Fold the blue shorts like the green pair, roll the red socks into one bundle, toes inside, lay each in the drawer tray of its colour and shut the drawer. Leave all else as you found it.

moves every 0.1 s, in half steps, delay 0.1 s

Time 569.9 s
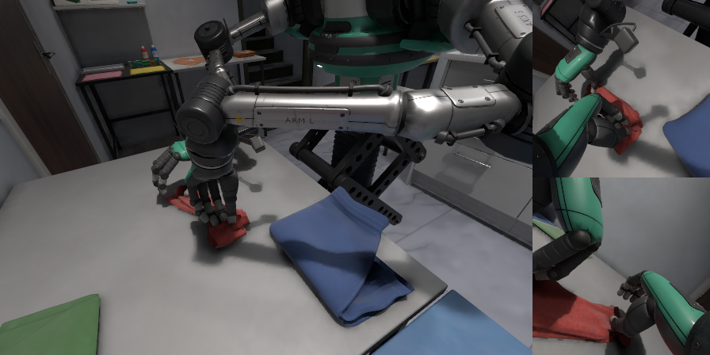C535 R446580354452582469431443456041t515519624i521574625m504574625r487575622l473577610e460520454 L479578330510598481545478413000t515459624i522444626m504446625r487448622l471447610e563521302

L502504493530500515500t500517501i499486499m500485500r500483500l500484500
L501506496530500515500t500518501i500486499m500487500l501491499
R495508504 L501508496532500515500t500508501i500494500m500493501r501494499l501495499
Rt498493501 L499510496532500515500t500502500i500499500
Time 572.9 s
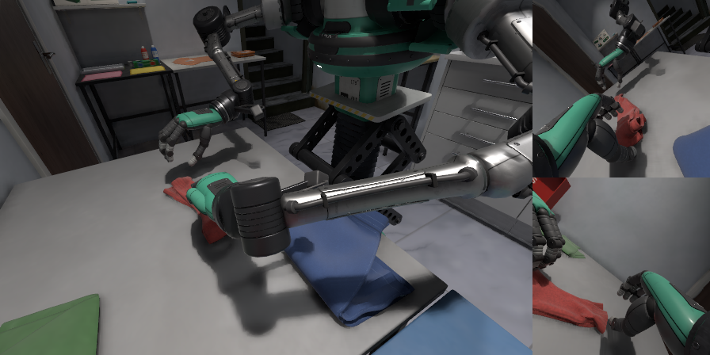C535 R448570375455582464436443449041t514519624i521574625m504574625r487575622l473577610e457511479 L475578332480592532550538422069t515495624i521412625m504412625r487411621l472409609e576527303

R524492553500490500500e507484559 L495498504497496499500
R523494551500488500500e510482558 L497500503497496497500
R523494551500488500500e514482563 L497500503495496497500
R523494551500488500500 L495498504495496497500
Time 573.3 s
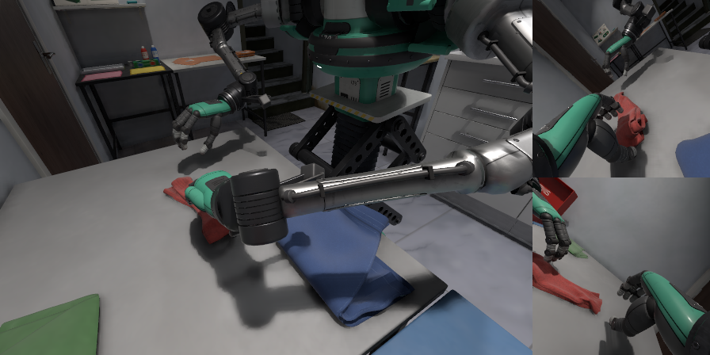C535 R453569386458582461440443445041t514519624i521574625m504574625r487575622l473577610e459507491 L474578332480594529553535423069t515495624i521412625m504412625r487411621l472409609e576526302

R523496551500488500500 L497500503495498497500
R521496546500490500500e527498565 L497500505495498497500
R519498538500492500500e530506560 L497500503495498497500
R516500529502494499500e526506546
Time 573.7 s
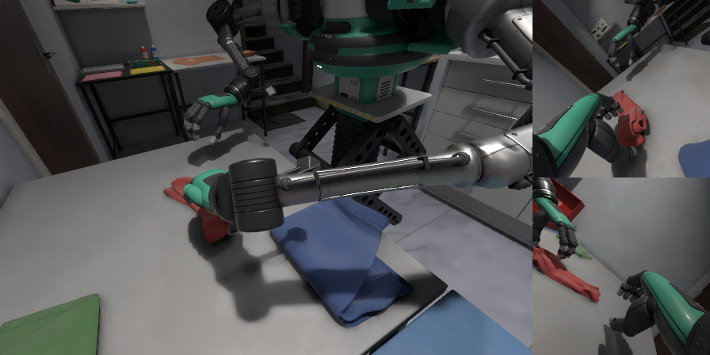C535 R457568394460582458444442441041t514519624i521574625m504574625r487575622l473577610e463506501 L474578333481595526554532422069t515495624i521412625m504412625r487411621l472409609e575526302

R511500520500494500500 L498500501499498498500
R506500511
R501500504
hold
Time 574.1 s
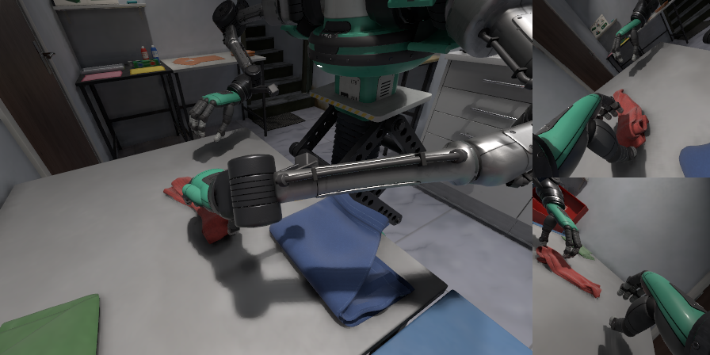C535 R459568398462582457446442439041t514519624i521574625m504574625r487575622l473577610e467507508 L474578333482595525556531423069t515495624i521412625m504412625r487411621l472409609e575525302

hold
hold
L501498502497500499500t500502500i500497500m500497500r500497500l500498499
L499498503495500497500t500505500i500494500m500494500r500494500l500495498
L496498506494500496500i500495500r500495500
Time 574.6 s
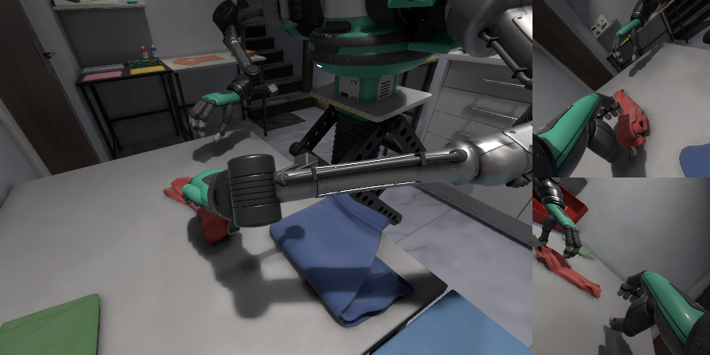C535 R459568398462582457446442439041t514519624i521574625m504574625r487575622l473577610e467507508 L474578333483595524556530422071t515496624i521410625m504410625r487409621l472409608e575525302

L494500508492500494500
L497500509489500493500
L496498508489500493500
L497500505489500493500
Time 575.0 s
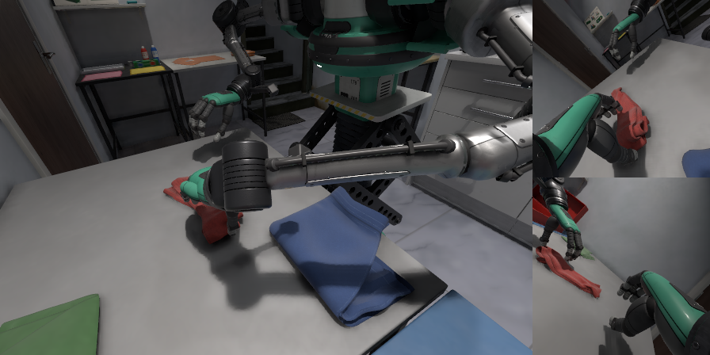C535 R458568398462582457446442439041t514519624i521574625m504574625r487575622l473577610e467507508 L473578334487597518557522421079t515500624i521406625m504406625r487406621l472405607e572524302

L497502505489502491500
L499504503489502491500
L497506503489500491500
L499510503487500492500
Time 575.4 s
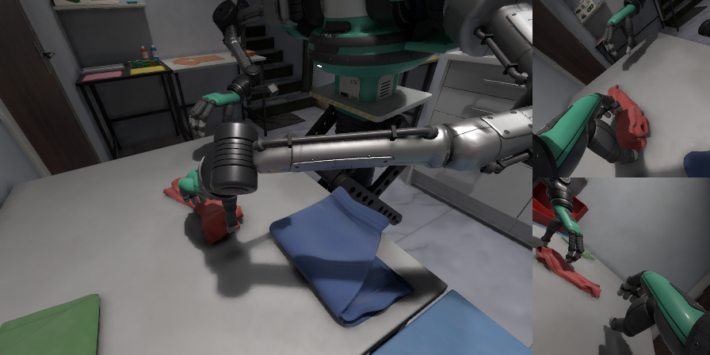C535 R458568398462582457446442439041t514519624i521574625m504574625r487575622l473577610e467507508 L473579335493599511557513419079t515500624i521406625m504406625r487406621l472405607e569524302

L499512503487500492500
L499512503489500493500
L499512503492500494500
L501512502492500496500
